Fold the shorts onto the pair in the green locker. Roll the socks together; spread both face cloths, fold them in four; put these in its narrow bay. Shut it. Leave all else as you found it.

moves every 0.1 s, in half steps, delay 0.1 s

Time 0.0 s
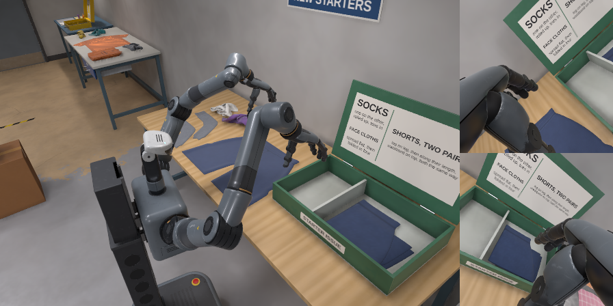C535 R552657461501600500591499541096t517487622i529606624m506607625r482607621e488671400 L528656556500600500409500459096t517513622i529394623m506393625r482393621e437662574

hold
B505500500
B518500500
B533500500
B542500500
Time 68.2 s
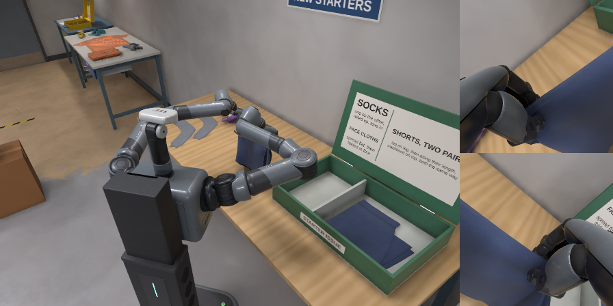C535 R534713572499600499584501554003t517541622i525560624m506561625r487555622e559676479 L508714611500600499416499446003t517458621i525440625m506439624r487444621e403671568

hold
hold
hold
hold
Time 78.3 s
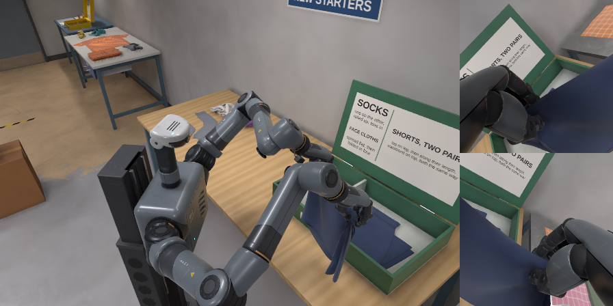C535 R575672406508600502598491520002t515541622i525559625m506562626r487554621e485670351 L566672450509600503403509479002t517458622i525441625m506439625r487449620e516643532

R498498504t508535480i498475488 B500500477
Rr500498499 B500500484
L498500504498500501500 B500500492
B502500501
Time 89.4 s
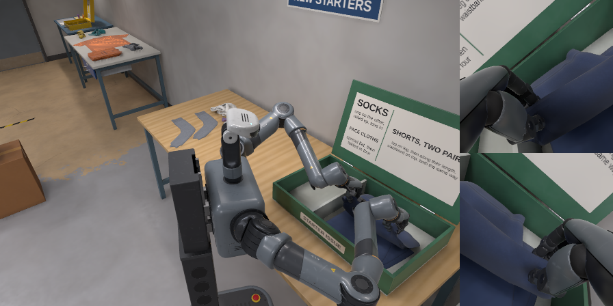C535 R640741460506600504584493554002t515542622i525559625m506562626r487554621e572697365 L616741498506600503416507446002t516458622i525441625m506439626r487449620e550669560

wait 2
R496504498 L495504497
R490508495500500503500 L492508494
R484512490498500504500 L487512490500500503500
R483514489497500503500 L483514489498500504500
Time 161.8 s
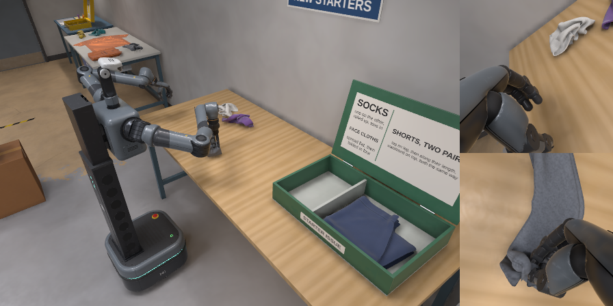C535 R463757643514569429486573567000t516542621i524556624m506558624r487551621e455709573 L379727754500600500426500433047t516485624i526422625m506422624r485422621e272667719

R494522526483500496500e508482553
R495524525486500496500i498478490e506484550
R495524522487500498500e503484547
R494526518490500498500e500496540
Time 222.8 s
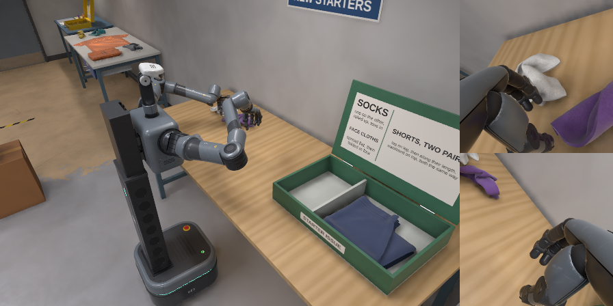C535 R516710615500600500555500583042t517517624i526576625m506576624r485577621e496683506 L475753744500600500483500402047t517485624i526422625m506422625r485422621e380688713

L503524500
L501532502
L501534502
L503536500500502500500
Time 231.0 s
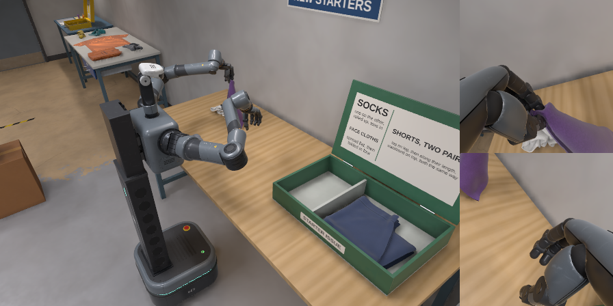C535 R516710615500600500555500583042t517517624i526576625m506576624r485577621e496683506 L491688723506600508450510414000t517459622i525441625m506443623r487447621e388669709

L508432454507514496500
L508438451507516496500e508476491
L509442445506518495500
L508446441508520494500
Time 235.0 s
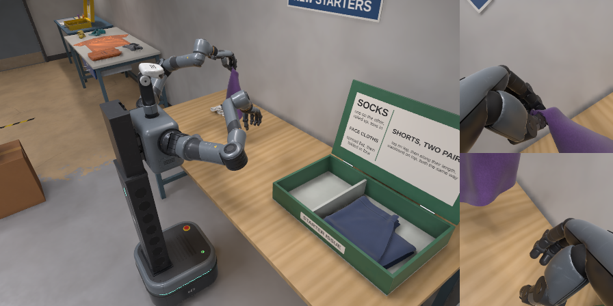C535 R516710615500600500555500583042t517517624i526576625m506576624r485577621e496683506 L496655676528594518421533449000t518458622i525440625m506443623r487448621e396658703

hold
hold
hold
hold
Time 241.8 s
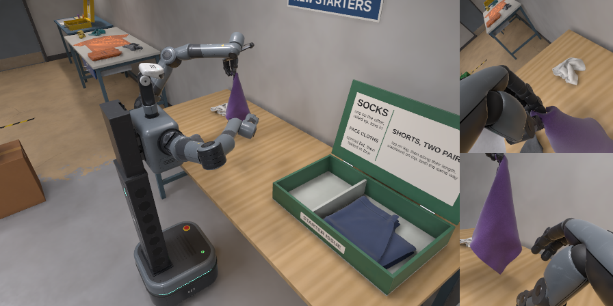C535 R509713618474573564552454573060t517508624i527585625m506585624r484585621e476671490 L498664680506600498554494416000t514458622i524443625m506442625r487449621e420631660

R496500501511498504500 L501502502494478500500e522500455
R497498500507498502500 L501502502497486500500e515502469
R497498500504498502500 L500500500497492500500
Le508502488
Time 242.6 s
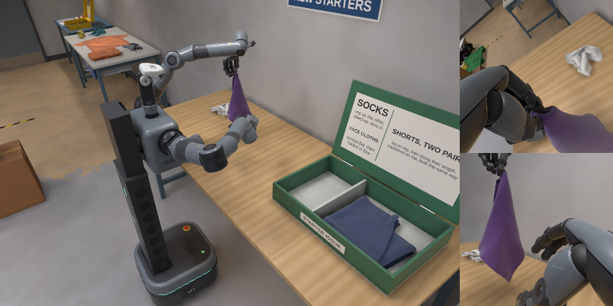C535 R508712619471567569552450570061t517508624i527585625m506586624r484586621e477673490 L499664680507600494567491427000t513458622i524444625m506441625r487449621e424631652

hold
hold
R498500501 L500500500
hold
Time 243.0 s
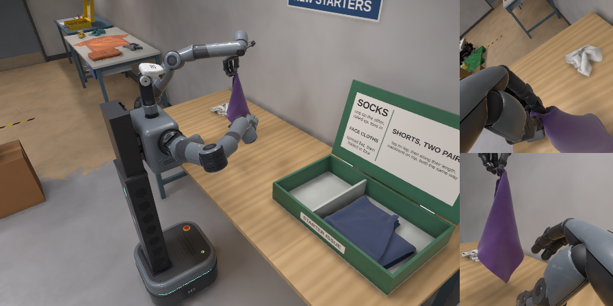C535 R508712619471567569552450570061t517508624i527585625m506586624r484586621e477673490 L499665680507600494567491427000t513458622i524444625m506441625r487449621e424631652

R498502501
hold
hold
hold
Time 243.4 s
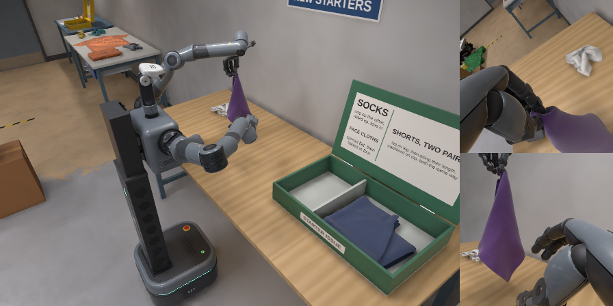C535 R508713619471567569552450570061t517508624i527585625m506586624r484586621e477673490 L499665680507600494567491427000t513458622i524444625m506441625r487449621e424631652

hold
hold
hold
hold
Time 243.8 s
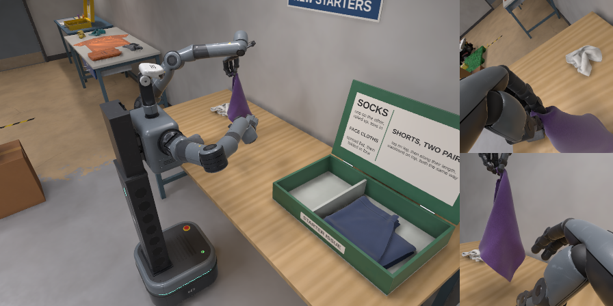C535 R508713619471567569552450570061t517508624i527585625m506586624r484586621e477673490 L499665680507600494567491427000t513458622i524444625m506441625r487449621e424631652

hold
hold
hold
hold
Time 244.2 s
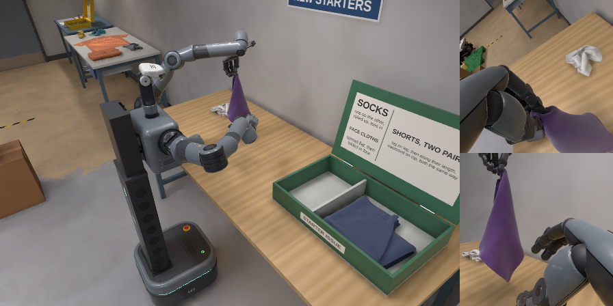C535 R508713619471567569552450570061t517508624i527585625m506586624r484586621e477673490 L499665680507600494567491427000t513458622i524444625m506441625r487449621e424631652

hold
hold
hold
hold
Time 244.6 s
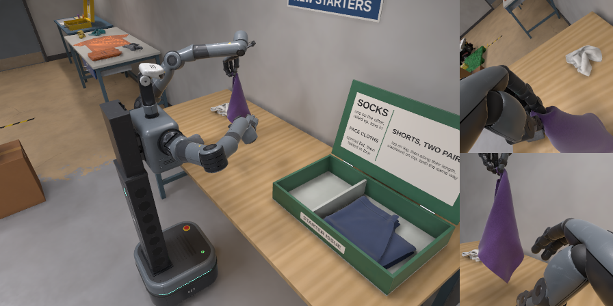C535 R508713619471567569552450570061t517508624i527585625m506586624r484586621e477673490 L499665680507600494567491427000t513458622i524444625m506441625r487449621e424631652

hold
hold
hold
L500500500500506500500
L500500500500516500500
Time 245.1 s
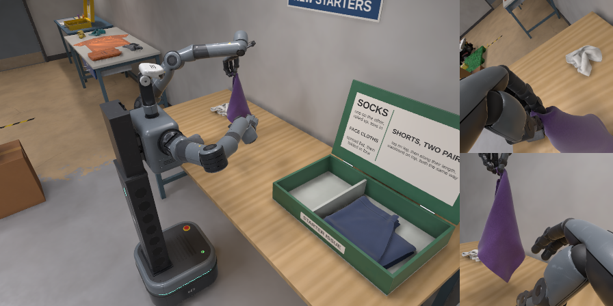C535 R508713619471567569552450570061t517508624i527585625m506586624r484586621e477673490 L499665680506600494566491425000t513458622i524444625m506442625r487449621e424631652

L500500500500526500500
L501498502502532499500
L501498502503534500500
L500500500503536500500
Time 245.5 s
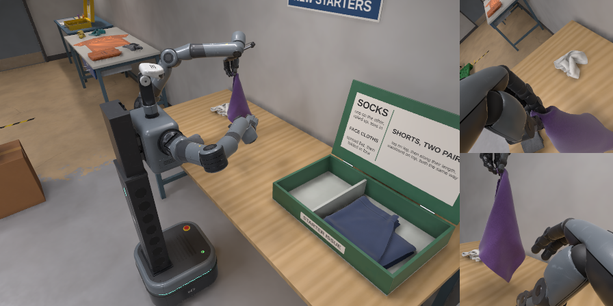C535 R508713619471567569552450570061t517508624i527585625m506586624r484586621e477673490 L499665681505600494548492413000t514458622i524443625m506442625r487449621e419628654

L501500502502536499500
L501498502502534499500
L500498500503534500500e471490525
L501500502503536500500
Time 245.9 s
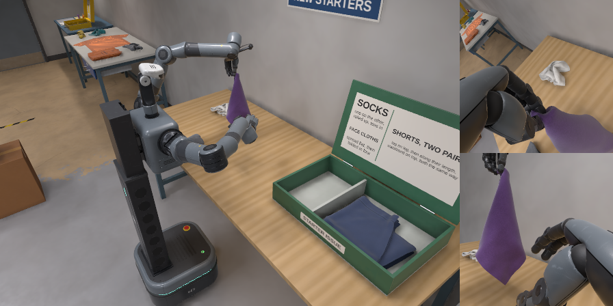C535 R508713619471567569552450570061t517508624i527585625m506586624r484586621e477673490 L499664681503600495524494403000t514458622i524443625m506442625r487449621e412625658

L501500502502536499500
L501500502502534499500
L500500500502534499500e473500530
L501500502502536499500i498524488
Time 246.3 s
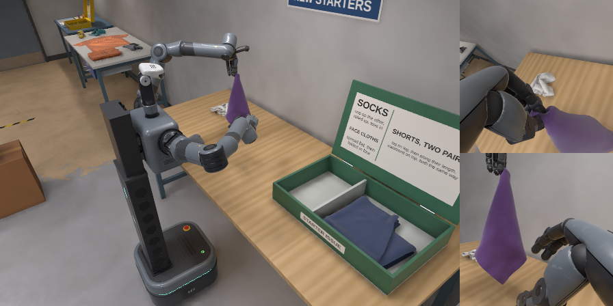C535 R508713619471567569552450570061t517508624i527585625m506586624r484586621e477673490 L499665681502600495498495400000t514458622i524443625m506442625r487449621e406624663

L501500502502536499500e474506538
L501500502503536500500
L501500502503536500500
L501498502502534499500
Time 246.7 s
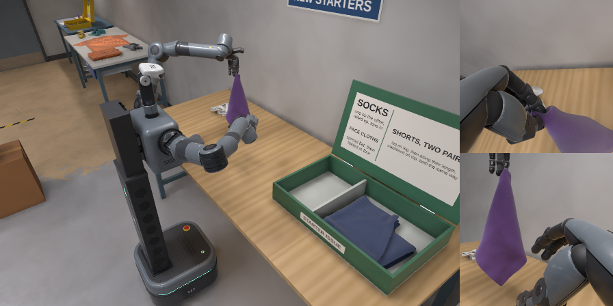C535 R508713619471567569552450570061t517508624i527585625m506586624r484586621e477673490 L500665681501600497471497404000t515458622i524443625m506442625r487449621e401625670

L500498500500534500500
L500500500500536500500
L501500502502536499500e477506519
L501500502502534499500
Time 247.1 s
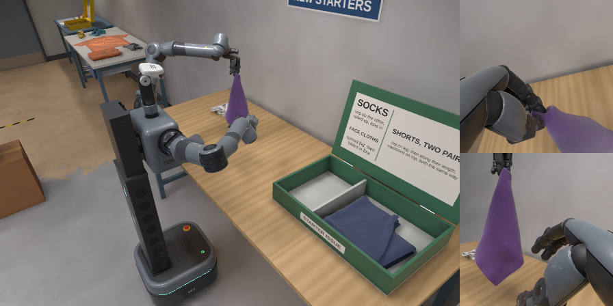C535 R508713619471567569552450570061t517508624i527585625m506586624r484586621e477673490 L500665681500600497447498415000t515458622i524443625m506442625r487449621e396627675

L501500502503534500500
L501500502503536500500
L500500503503536500500
L500498503502534499500
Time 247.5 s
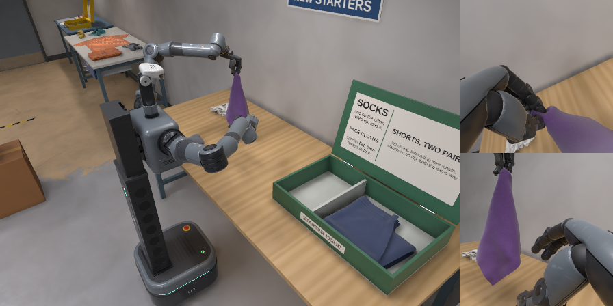C535 R508713619471567569552450570061t517508624i527585625m506586624r484586621e477673490 L500665682500600499427499432000t516458622i524443625m506442625r487449621e392629680

L500500500500534500500
L502500499500536500500e489510517
L501500502500536500500i498525488r500501500
L501500502500536500500
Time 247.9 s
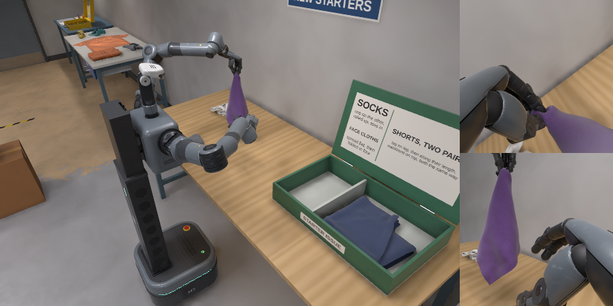C535 R508713619471567569552450570061t517508624i527585625m506586624r484586621e477673490 L501665682500600500412500453000t516458622i524442625m506443625r487449621e390632684

L501500502499534498500m500513494
L501498502499534498500
L501500502500536500500
L503500500500536500500t506464479
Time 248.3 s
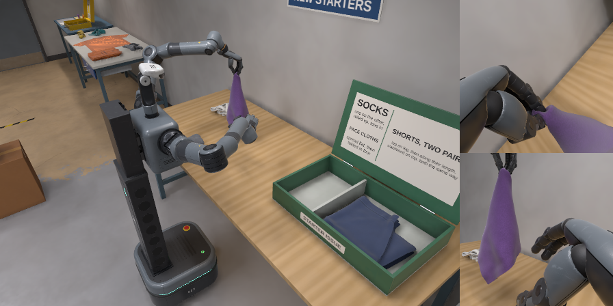C535 R508713619471567569552450570061t517508624i527585625m506586624r484586621e477673490 L501665682500600500403500478000t517458622i524442625m506444625r487450621e389635689

L503500500500536500500
L500500500500536500500e505510509
L500500500500536500500i498526487
L502498499500536500500
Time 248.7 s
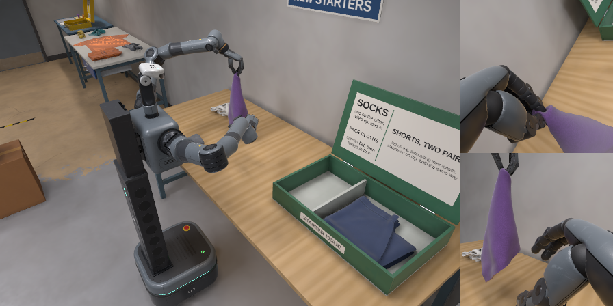C535 R508713619471567569552450570061t517508624i527585625m506586624r484586621e477673490 L501665682500600500400500504000t517457622i524442625m506444625r487450621e390638691

L503500500500534500500
L503500500498534501500
L502500499498536501500
L502500499500536500500
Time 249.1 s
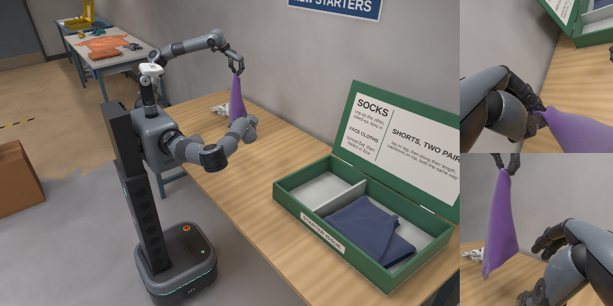C535 R508713619471567569552450570061t517508624i527585625m506586624r484586621e477673490 L502665682500600500405500530000t517457622i524442625m506444624r487450621e394642693

L502500499500536500500m500512494
L502500499500536500500e527508498
L503500500500534500500
L504500499500534500500i498527487
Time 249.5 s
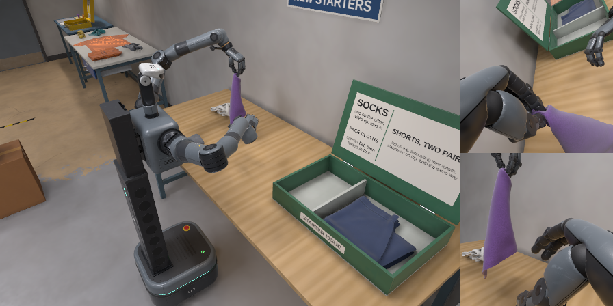C535 R508713619471567569552450570061t517508624i527585625m506586624r484586621e477673490 L502665682500600500416500554000t518457622i524442625m506444624r487450621e399644693

L502500499500536500500
L502500499500536500500
L502500499498536501500
L504500499498534501500
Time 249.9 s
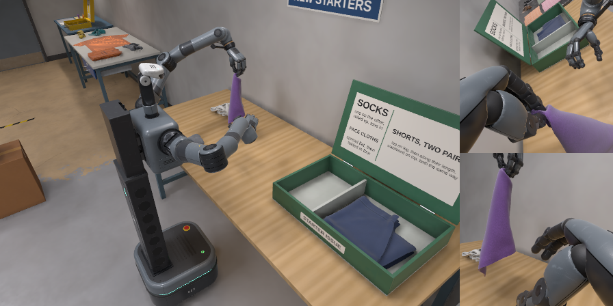C535 R508713619471567569552450570061t517508624i527585625m506586624r484586621e477673490 L503665681500600500433500574000t518457622i525442625m506445624r487450621e407647692

L504500499500534500500e541506481
L502500499500536500500
L500498497500536500500
L502500499500534500500
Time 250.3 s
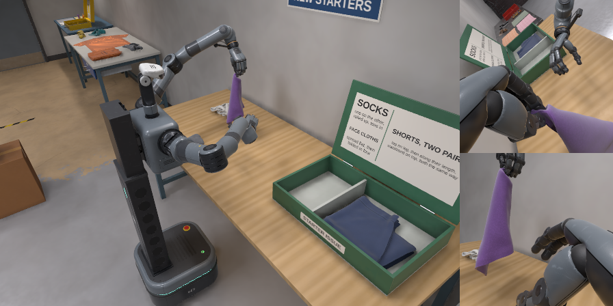C535 R508713619471567569552450570061t517508624i527585625m506586624r484586621e477673490 L504665681500600499455501589000t518456622i525441626m506445624r487450621e416649688

L503500500501526502500
L502500499501516502500
L500500497500510500500
L499500498500506500500
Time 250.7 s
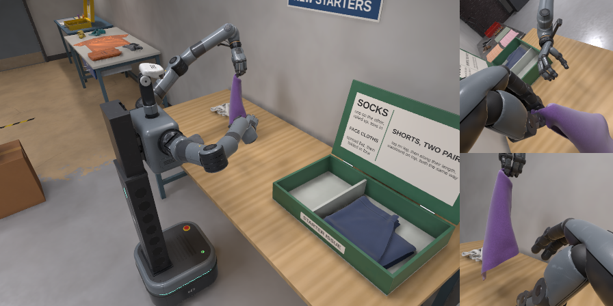C535 R508713619471567569552450570061t517508624i527585625m506586624r484586621e477673490 L504665681500600499468501595000t518456622i525441626m506445624r487450621e422650684

hold
hold
hold
hold
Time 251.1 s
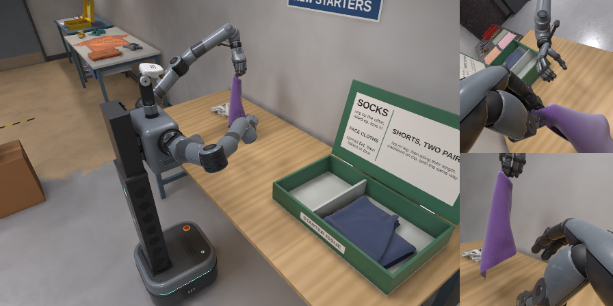C535 R508713619471567569552450570061t517508624i527585625m506586624r484586621e477673490 L504665681500600499469501595000t518456622i525441626m506445624r487450621e422650684

R500498497 L500500500
R506498492497500500500 L510506499
R511498485496500498500 L521514498
R516498484493500498500e490490498 L526518494501500502500e524506479
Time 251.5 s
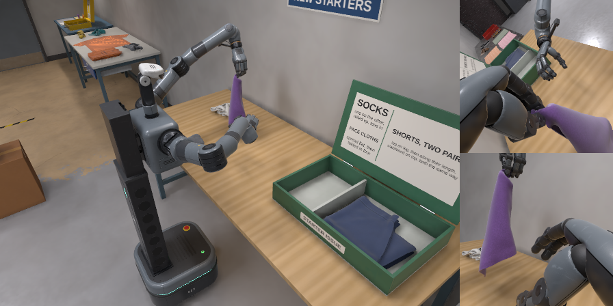C535 R509712617472568568552451570061t517508624i527585625m506586624r484586621e477671490 L506666681500600499469501595000t518456622i525441626m506445624r487450621e424650683

R514500486493500498500e487494500 L522516495e521510475
R509500489494500500500 L516516494502498499500e519510482
R509498492495500497500 L516512494e512504490
R508500491493498498500 L516516497e515508490
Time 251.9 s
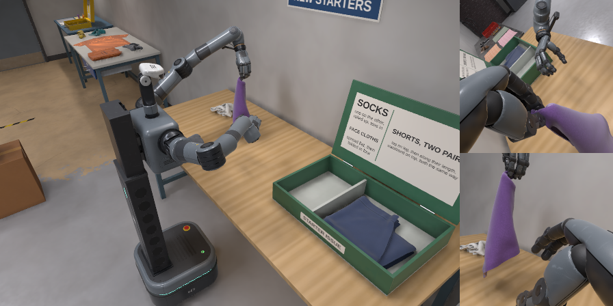C535 R512713615473571564551454573062t517508624i527585625m506586624r484586621e475670490 L511670679500600500468500595000t518456622i525441626m506445624r487450621e428652679

R512498487493500498500 L519518494
R525498477489500496500e493482501 L525534487500498500500
R534498472483500496500i500499500r500499500e496494498 L526550478
R542494472479498494500t500505500i500497500m500499500 L519558473503498500500
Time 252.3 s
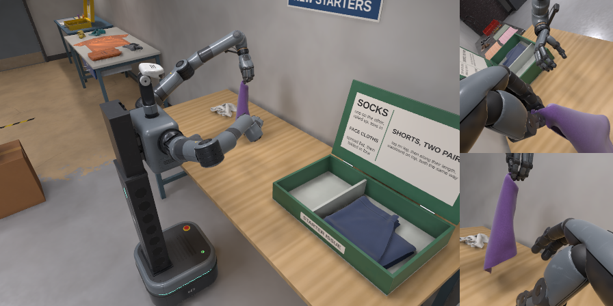C535 R516713611474576559550458576061t517508624i527585625m506586624r484586621e474667490 L515677677500600500467500594000t518456622i525441626m506445624r487450621e430655679

R546496477477496491500t500502500i500498500m500497500r500498500 L511560473
R540498485477496491500t500505500i500497500m500498500 L499562474
R536498490479498491500t500510499i500494500m500496500r500498500 L490564479
R530500493482498491500t500501500i500499500m500499500 L478560480
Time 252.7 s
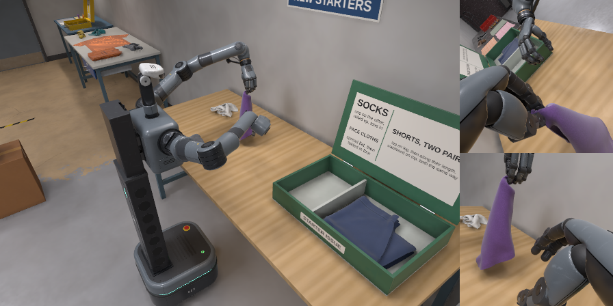C535 R525712606478587545546469583052t517514624i527581625m506583624r484584621e477671490 L516690671500600502466498594000t518456622i525441626m506445624r487450621e425659687

R525504495484498493500t500504500i500497500m500497500r500498500 L469556479
R520506496486498493500t500496500i500502500m500499500 L461552475
R517508499486498493500i500501500m500499500r500498500 L460548474
R516508500486498493500i500501500 L457548474
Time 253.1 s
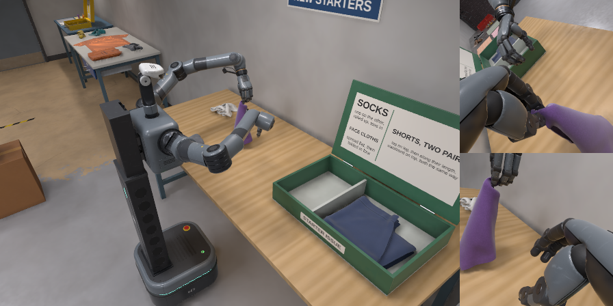C535 R530714605481592534543476587051t517514623i527581625m506581625r484582621e482676492 L508702666500600501466499594000t518456622i525441626m506445624r487450621e416661696

R514508501489498493500 L460548474
R514506501489496493500 L460550474498498501500
R514506501490496495500 L460550474
R513504502490496495500 L460550474497498500500
